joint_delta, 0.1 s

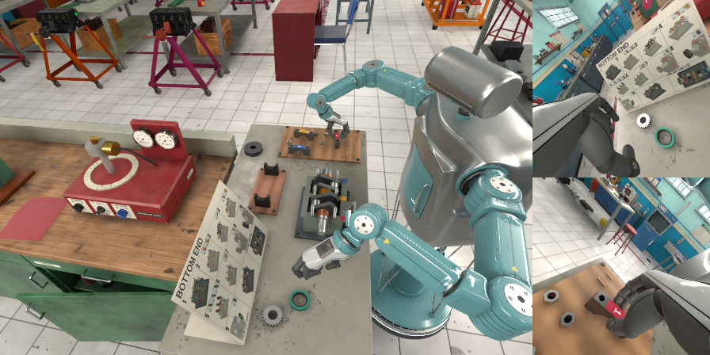R joints 88 67 -93 96 104 -111 -148, 358 -409 43, 0 0 -100, -100 1 0, 27, tips 15 26 125, 24 68 126, 7 68 125. L joints 104 74 -82 114 66 -82 58, 508 384 203, 0 0 -100, -95 -31 0, 31, tips 16 -15 108, 16 -79 109, 6 -44 74. Torso joints 287. Base. Camera 561 781 938, 9 -71 -70, -100 -6 -7

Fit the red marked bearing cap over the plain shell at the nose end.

R495499499498496505498489t500506500i500494500m500495500 L500500500500500500500499t500500500i500500500 B500500500
